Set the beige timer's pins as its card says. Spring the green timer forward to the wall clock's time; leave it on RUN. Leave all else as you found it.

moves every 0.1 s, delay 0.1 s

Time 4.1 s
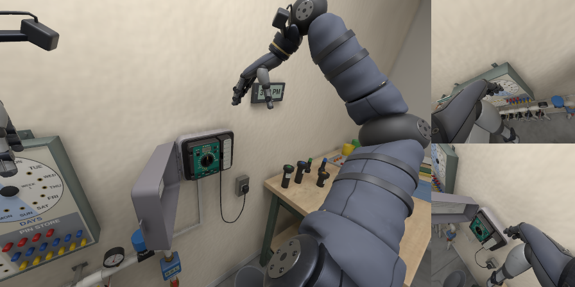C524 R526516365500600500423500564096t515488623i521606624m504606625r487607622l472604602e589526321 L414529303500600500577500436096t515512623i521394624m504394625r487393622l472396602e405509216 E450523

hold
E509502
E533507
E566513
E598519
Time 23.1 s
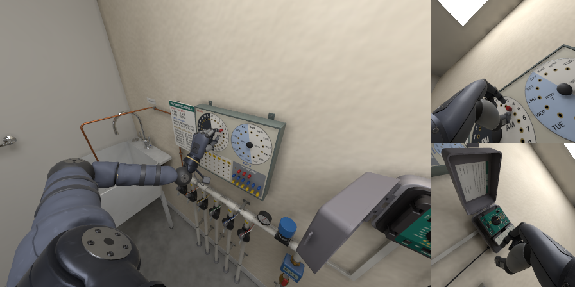C531 R613617246568532566496412547011t515528625i516564625m506544575r490540566l479539560e548610132 L501574387562500578500600500010t515471624i515435625m507456572r490459562l478460558e402571325 E538530

L519543482r500500502l501500501
L523547483m500500502r500500502l501500501
L523547483
L522546482
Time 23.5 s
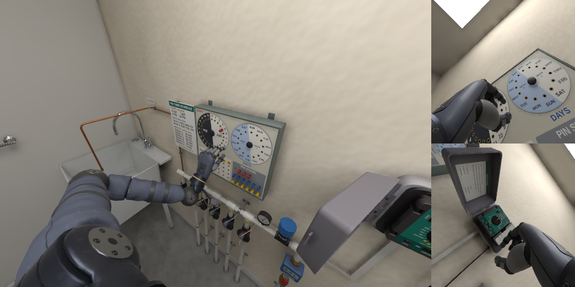C531 R613617246568532566496412547011t515528625i516564625m506544575r490540566l479539560e547610131 L509594379562500578500600500010t515471624i515435625m507457574r490459565l479461559e409586326 E538530

L522545482r500501501
L521540486e523530499
L519533491e522524500
L515521498
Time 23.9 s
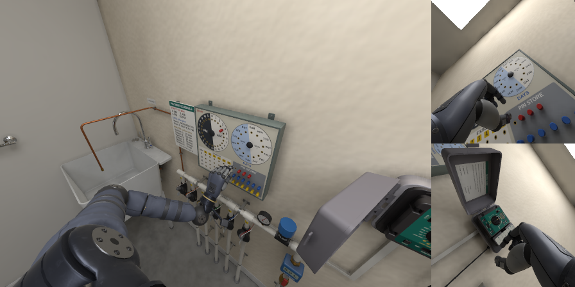C531 R613617246568532566496412547011t515528625i516564625m506544575r490540566l479539560e548610131 L518610374562500578501600500010t515471624i515435625m507457574r490460566l479461560e417597326 E538530

L511511503
L506503503
hold
hold
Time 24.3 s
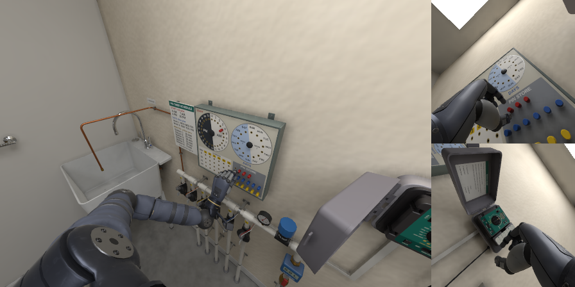C531 R613617246568532566496412547011t515528625i516564625m506544575r490540566l479539560e548610131 L522614374562500578500600500010t515471624i515435625m507457574r490460566l479461560e422602326 E538530

L503500505
L506500510
L507500511
L506500509t500497500i500504500
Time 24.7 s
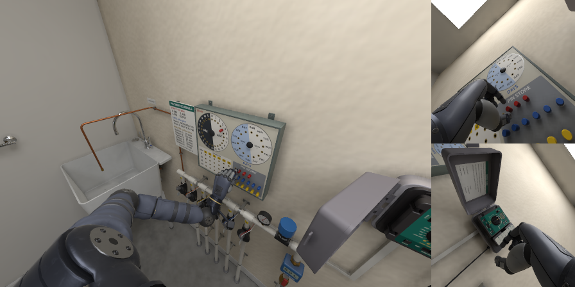C531 R613617246568532566496412547011t515528625i516564625m506544575r490540566l479539560e548610131 L524614377562500578500600500010t515471624i515435625m507457574r490460566l479461560e424603327 E538530

L504500505t500496500i500505500
L502499502i501505500
Lt500497500i501505500
Lt500497500i501505500
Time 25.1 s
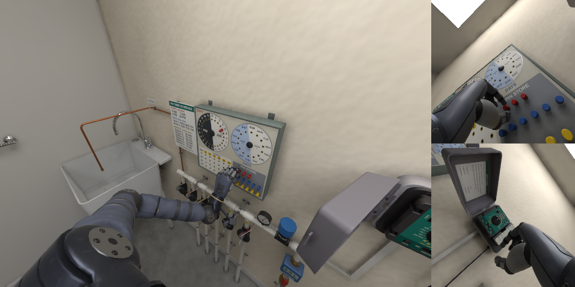C531 R613617246568532566496412547011t515528625i516564625m506544575r490540566l479539560e548610131 L525614379562500578500600500004t515467624i516440625m507457574r490460566l479461560e425603327 E538530

Lt500497500i500505500
Lt500499500i500503499
Lt501495498i501506497m500500498r500500499l500500499
L497500497t501490497i502510496m500500497r500500497l500500497
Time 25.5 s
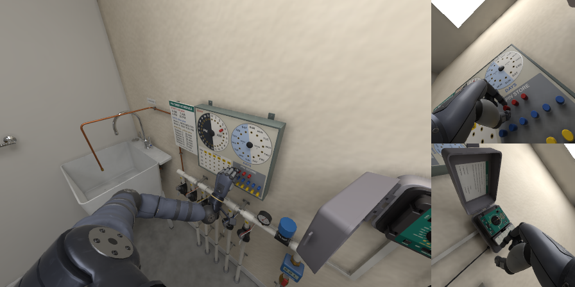C531 R613617246568532566496412547011t515528625i516564625m506544575r490540566l479539560e548610132 L525614379562500578500600500002t515467624i516443625m507457574r490460566l479461559e425603327 E538530

L494500492t501489496m500500497
L490500487i501510497m500500497r500500497l501500497
L486499484m500500497r500500497
L481493486i502511496m500500497l501499498
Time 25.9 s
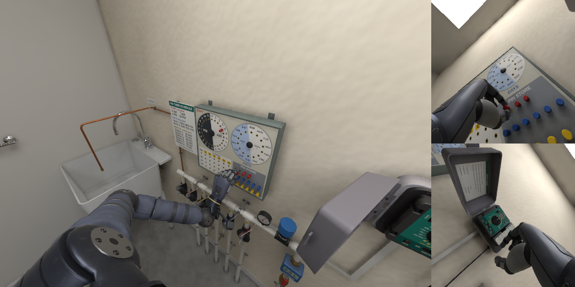C531 R613617246568532566496412547011t515528625i516564625m506544575r490540566l479539560e548610131 L521614375562500578500600500001t516465624i516443625m507457570r491460562l479461556e423603326 E538530

L478486491m500500497r500500497l500500498
L476476502
L476468512m500500497r499500497l500500498
L477463517
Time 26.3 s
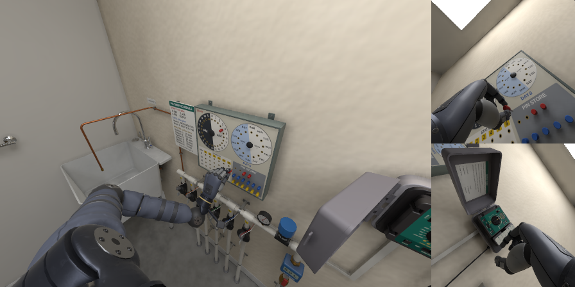C531 R613617246568532566496412547011t515528625i516564625m506544575r490540566l479539560e548610131 L511605374562500578500600500001t516466624i516444625m507456566r490460559l479461553e411592325 E538530

L477463519m500500497r500499498l500499498
L477464519
L479465519
L487471519m500499499r499498499l500499499
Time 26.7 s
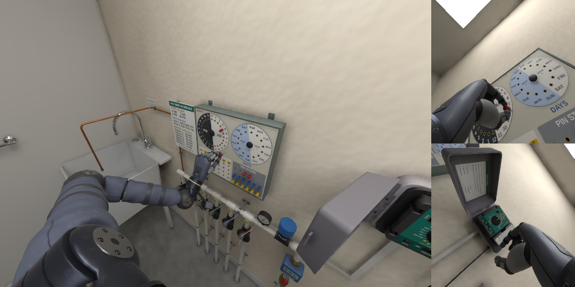C531 R613617246568532566496412547011t515528625i516564625m506544575r490540566l479539560e548610131 L502591381562500578500600500001t516466624i516444625m507456564r491459557l479460552e405581325 E538530

L496480520
L502489517
L504496511500499500500
L503500505
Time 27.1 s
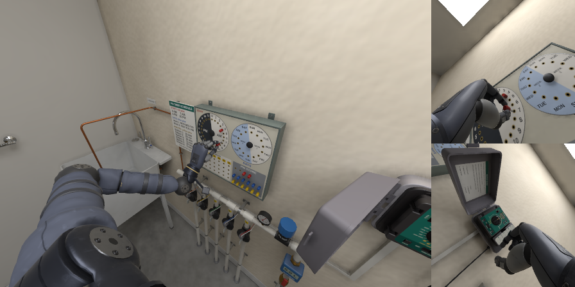C531 R613617246568532566496412547011t515528625i516564625m506544575r490540566l479539560e548610131 L500583389562500578500600500001t516466624i516444625m507455563r490458556l478459551e403575324 E538530

L501500501
hold
hold
L501499501
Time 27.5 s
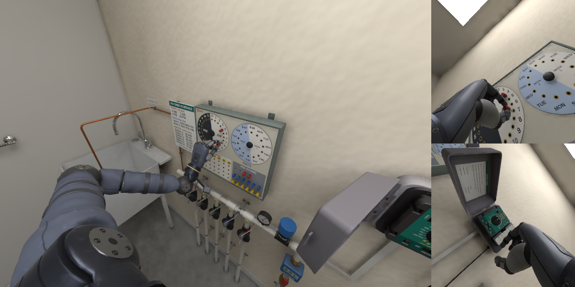C531 R613617246568532566496412547011t515528625i516564625m506544575r490540566l479539560e548610132 L501583390562500579500600500001t516466624i516444625m507455563r490458556l478459551e403576325 E538530

L502498502
L504498503e503499503
L505499505
L507500509
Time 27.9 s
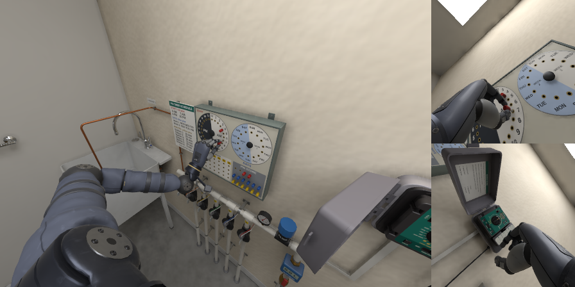C531 R613617246568532566496412547011t515528625i516564625m506544575r490540566l479539560e548610131 L502582391562500579500600500001t516466624i516444625m507455563r490458556l478459551e405576326 E538530

L509501511
L508500509
L505500506t500492498i501507498r500499500
Lt500497499i500502499
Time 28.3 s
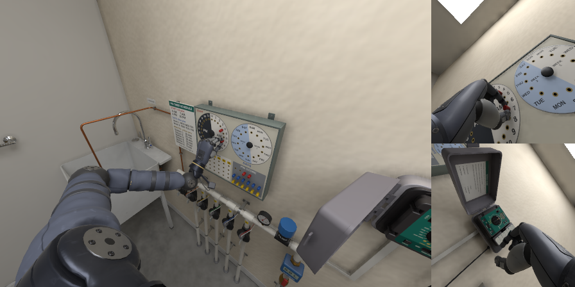C531 R613617246568532566496412547011t515528625i516564625m506544575r490540566l479539560e548610131 L505583395562500579500600500001t515466624i516444625m507455563r490458556l478459551e407579327 E538530

L501499501t500501500i500499500r500501500
Lt500502500i500498500r500501500
Lt501503500i500497500
Li500497500
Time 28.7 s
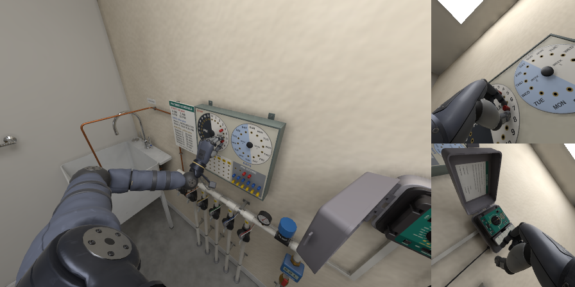C531 R613617246568532566496412547011t515528625i516564625m506544575r490540566l479539560e548610131 L505582395562500579500600500005t515468624i516442625m507455563r490458556l478459551e408579328 E538530

L500500500t500502500
hold
Li499497500m500500501r500500501l500500501
L499500499i499497500m500500504r500500503l500501501
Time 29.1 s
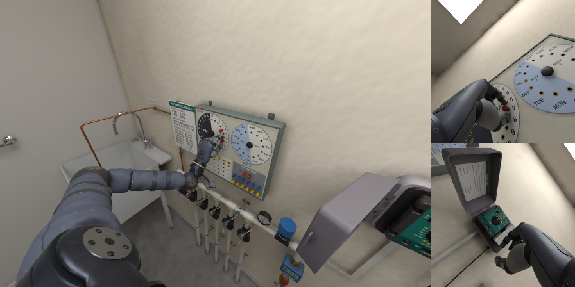C531 R613617246568532566496412547011t515528625i516564625m506544575r490540566l479539560e548610131 L505582395562500579500600500008t516470624i516439625m507455563r490458556l478459551e408580328 E538530

L493500491i499497500r500501503l501502505
L488501483m499500504
L491507477m499499504r500501505
L500515475m500501506l500500502
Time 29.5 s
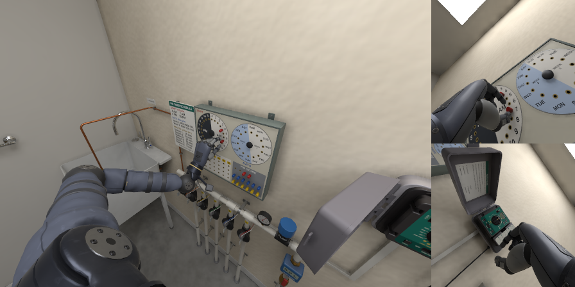C531 R613617246568532566496412547011t515528625i516564625m506544575r490540566l479539560e548610131 L502583390562500579500600500010t515471624i515436625m506456568r490459560l479461555e405577326 E538530

L513525476r500500504l500500502
L523532478t500501501m500501504r500500502
L528535479r500500502l500500502
L528535478r500500502
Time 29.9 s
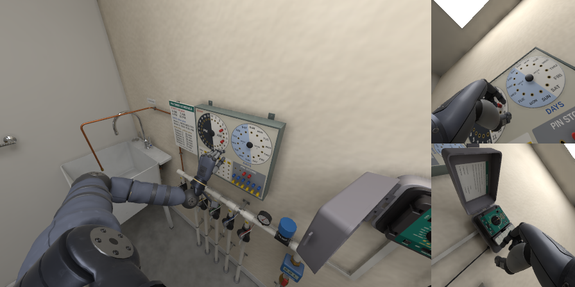C531 R613617246568532566496412547011t515528625i516564625m506544575r490540566l479539560e548610131 L510596379562500579500600500010t515471624i515436625m506457574r490460565l478461558e410588326 E538530

L527534478l501500502e523531501
L526532479
L524528484
L521523490500501501500
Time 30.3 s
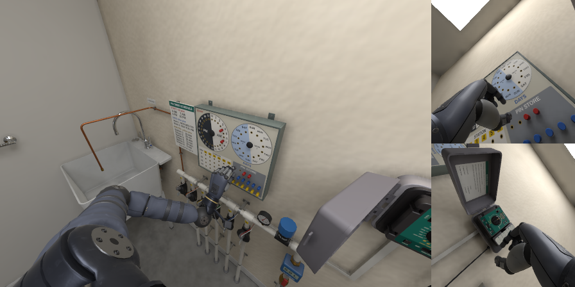C531 R613617246568532566496412547011t515528625i516564625m506544575r490540566l479539560e548610131 L522610370562500579500600500010t515472625i515436625m506457574r490460566l479461560e420601326 E538530

L516514497
L510507502
L505502503
hold
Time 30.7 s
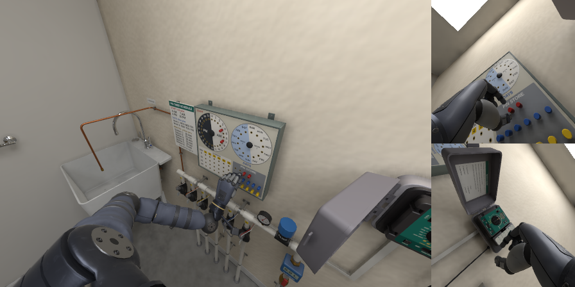C531 R613617246568532566496412547011t515528625i516564625m506544575r490540566l479539560e548610131 L527615370562500578500600500010t515472625i515436625m506457574r490460566l479461560e424605326 E538530

hold
hold
hold
L503500505
L506500510
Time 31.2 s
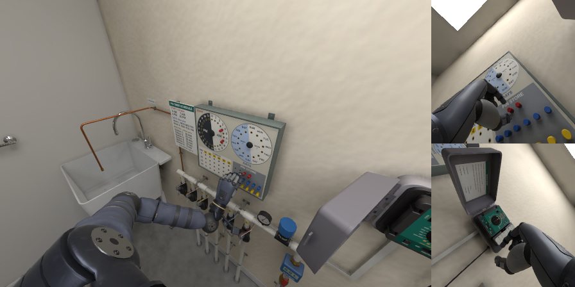C531 R613617246568532566496412547011t515528625i516564625m506544575r490540566l479539560e548610131 L527614370562500578500600500010t515472625i515436625m506457574r490460566l479461560e425605326 E538530

L507500511
L506500509t500495500i500503500
L504500505t500494500i500504500
L502500502t499494499i500504500
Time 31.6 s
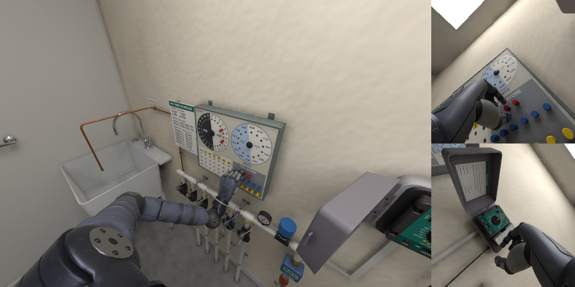C531 R613617246568532566496412547011t515528625i516564625m506544575r490540566l479539560e548610131 L530614375562500578500600500006t515468625i515438625m506457574r490460566l479461560e428606327 E538530

Lt500494499i501504500
Lt500495500i501504500
Lt501500500i500501500
Lt500496498i500505498m500500499r500500499l500500499
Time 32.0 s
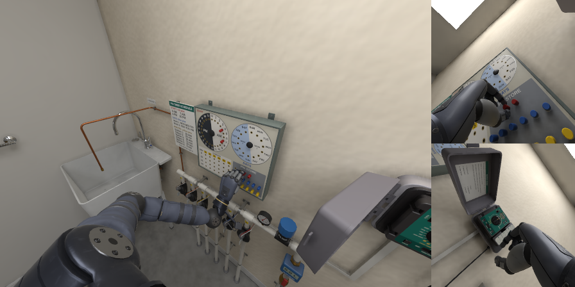C531 R613617246568532566496412547011t515528625i516564625m506544575r490540566l479539560e548610131 L530615375562500578500600500001t515465625i516440626m506457574r490460566l479461560e428606327 E538530

Lt501491497i501509497m500500497r500500497l500500497
L497500497t501489496i502510496
L494500492m500500497r500500497l501500497
L490500487i502510497m500500497r500500497
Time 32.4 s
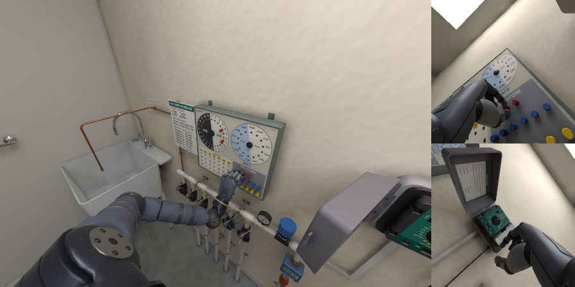C531 R613617246568532566496412547011t515528625i516564625m506544575r490540566l479539560e548610131 L529615373562500578500600500000t515464624i516441625m506456571r490460563l479461557e427606326 E538530

L486499484i501510497m500500497r500500497l501499498e488494498
L479495487m500500497r500500497l500500498e483488499
L473491494
L469485508m500500497r500499497l500500498
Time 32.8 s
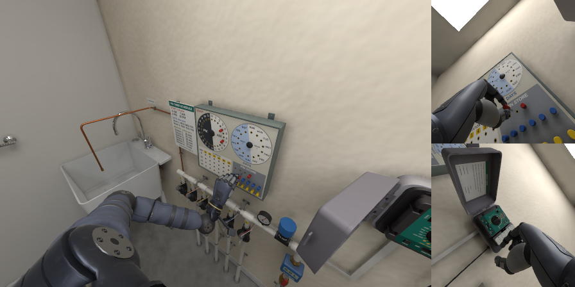C531 R613617246568532566496412547011t515528625i516564625m506544575r490540566l479539560e548610131 L520613368562500578499600500000t515464624i516441625m506456568r490460560l479461554e419601325 E538530

L467479521
L466477526m500500497r500499498l500499498
L466476527
L466476527m500499498r499499499l500499499
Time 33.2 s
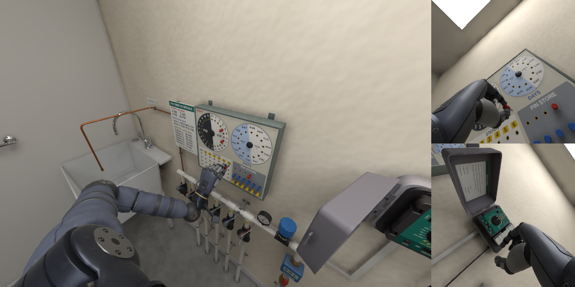C531 R613617246568532566496412547011t515528625i516564625m506544575r490540566l479539560e548610131 L507604377562500578499600500000t515464624i516441625m507456565r490459557l479460552e411591325 E538530

L467476527
L466477527
L466477527r500499499l500499499
L467477527
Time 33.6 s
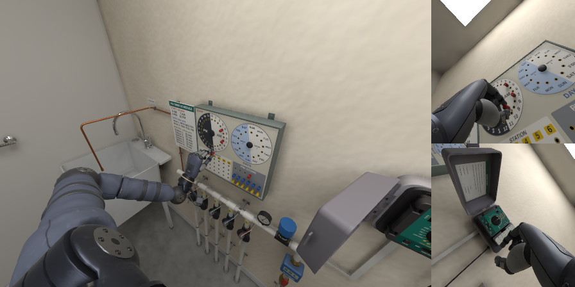C531 R613617246568532566496412547011t515528625i516564625m506544575r490540566l479539560e548610131 L492594389562500578500600500000t515464624i516441625m507455563r490458557l478459551e403577324 E538530

L467476527
L466476526
L468477526
L478481527
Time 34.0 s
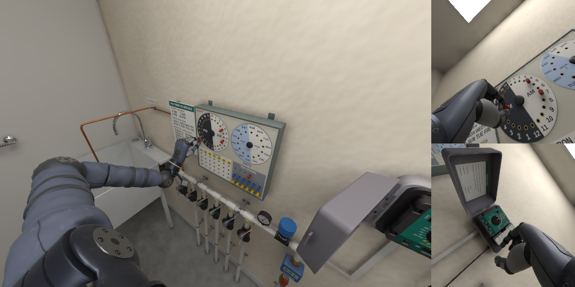C531 R613617246568532566496412547011t515528625i516564625m506544575r490540566l479539560e548610131 L476582402563500578500600500000t515464624i516441625m507455563r490457556l478458551e397564321 E538530

L489486526
L498493519
L503498512
L504499506
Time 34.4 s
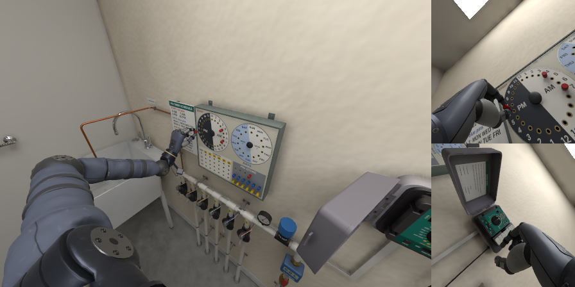C531 R613617246568532566496412547011t515528625i516564625m506544575r490540566l479539560e548610131 L473579410562500578500600500000t515464624i516441625m507455563r490457556l478458551e398566321 E538530

hold
L500500499500499500500
hold
hold
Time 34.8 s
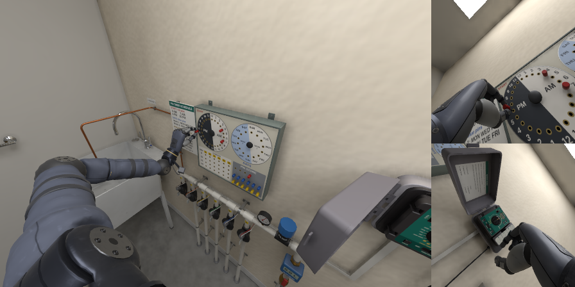C531 R613617246568532566496412547011t515528625i516564625m506544575r490540566l479539560e548610131 L474578411562500579500600500000t515464624i516441625m507455563r490457556l478458551e398566322 E538530

L501500501
L502499502
L504499503
L505499506
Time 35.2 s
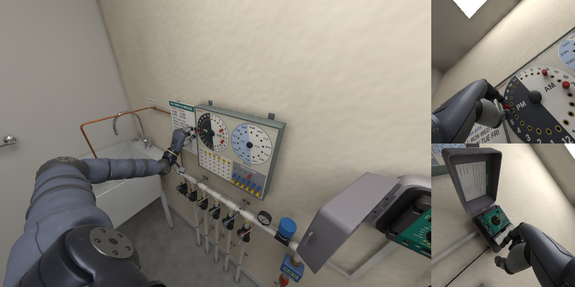C531 R613617246568532566496412547011t515528625i516564625m506544575r490540566l479539560e548610131 L474578412562500579500600500000t515464624i516441625m507455563r490457556l478458551e399567322 E538530

L507500509
L509501511
L508501509
L505500505t500493498i501508497
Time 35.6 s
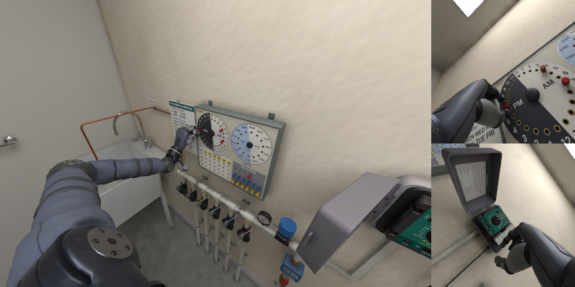C531 R613617246568532566496412547011t515528625i516564625m506544575r490540566l479539560e548610131 L477578416562500579500600500000t515464624i516441625m507455563r490457556l478458551e401571324 E538530

L502499502t500498499i500503499
L501500502t500501500i500499500
Lt500502500i499497500
Lt500502500i499496500
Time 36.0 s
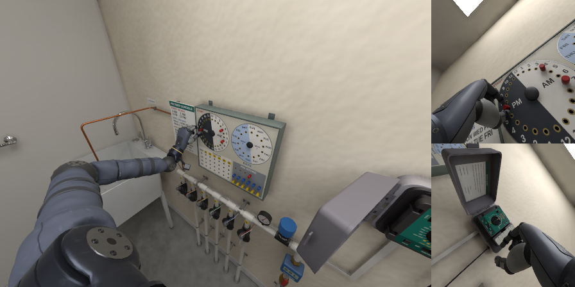C531 R613617246568532566496412547011t515528625i516564625m506544575r490540566l479539560e548610132 L478579417562500579500600500003t515466624i516440625m507455563r490457556l478458551e402572325 E538530

Lt500503500
Li499497501
Li500497501
Lm500500502r500501502l500501501
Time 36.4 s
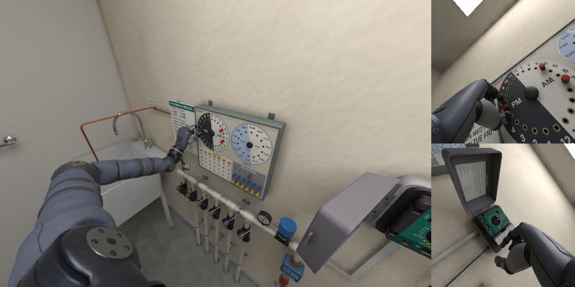C531 R613617246568532566496412547011t515528625i516564625m506544575r490540566l479539560e548610132 L478579417562500579500600500007t515469624i515438625m507455563r490457556l478458551e402572325 E538530

Li500498500
Lr500500501
L497499496i499498500
L490499487
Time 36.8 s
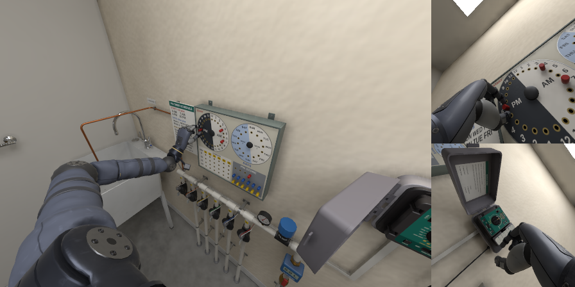C531 R613617246568532566496412547011t515528625i516564625m506544575r490540566l479539560e548610131 L478579417562500579500600500008t515469624i516436625m507455565r490458557l478459552e402572325 E538530

L490503478t500501500m500500502r500501502l500500502
L498507473t500502500m500499504r500501504l501501503
L511513471m500501506l501502504
L525519472m500500504l501501505
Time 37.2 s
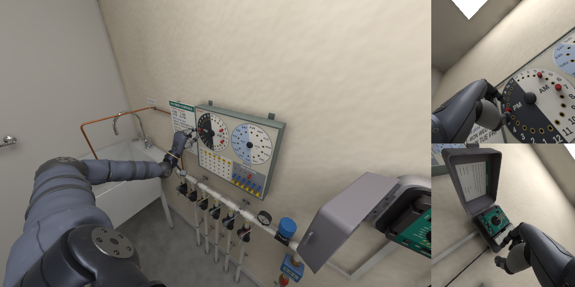C531 R613617246568532566496412547011t515528625i516564625m506544575r490540566l479539560e548610132 L476580407562500579500600500010t515470624i515435625m507455568r490459560l478460554e399567322 E538530

L535522472r500500502
L537523472m499500502r500500502e511520507
L536523471r500500502l500500502
L536521471r500500502
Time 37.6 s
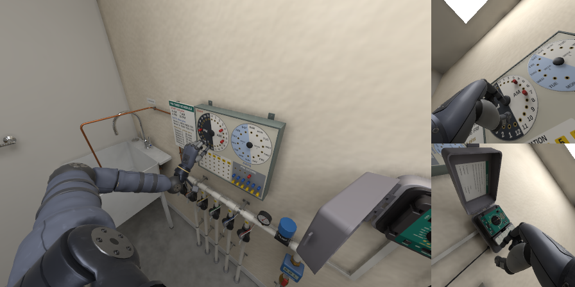C531 R613617246568532566496412547011t515528625i516564625m506544575r490540566l479539560e548610131 L493591393561500579500600500010t515471624i515435625m506456572r490459563l478461559e403576324 E538530

L535523472500501500500t500501501m500500502r500500502
L535523472
L536523472r500501501
L536522471m500500501r500501501
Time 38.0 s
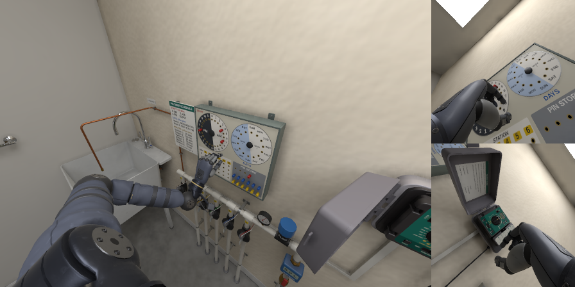C531 R613617246568532566496412547011t515528625i516564625m506544575r490540566l479539560e548610131 L508601380562500579500600500011t515472625i515435625m506456574r490459565l478461560e410589326 E538530

L536522471e524531501
L535522472e526530500
L533520476e526528498
L530518481e525524497
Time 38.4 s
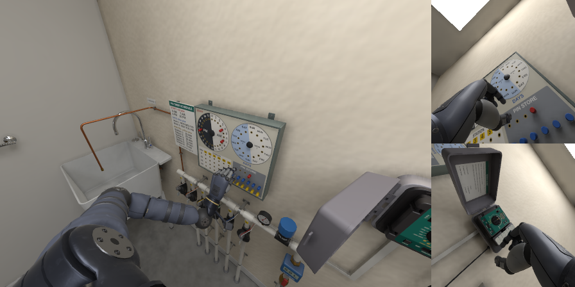C531 R613617246568532566496412547011t515528625i516564625m506544575r490540566l479539560e548610131 L524611369562500579500600500011t515472625i515435625m506456574r490460566l478461560e421603325 E538530

L524513488
L516507498
L509503502
hold
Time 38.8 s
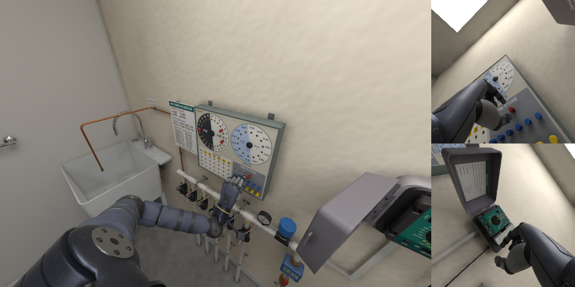C531 R613617246568532566496412547011t515528625i516564625m506544575r490540566l479539560e548610132 L531615366562500579500600500011t515472625i515435625m506456574r490460566l478461560e427608325 E538530

hold
hold
hold
L504499505
L507499510
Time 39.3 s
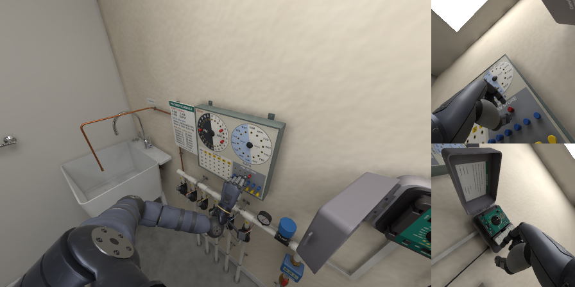C531 R613617246568532566496412547011t515528625i516564625m506544575r490540566l479539560e548610132 L532615367562500578500600500011t515472625i515435625m506456574r490460566l478461560e429608325 E538530

L508499511
L507500508t500494500i500504500
L504500505
L502500502t500494500i500505500
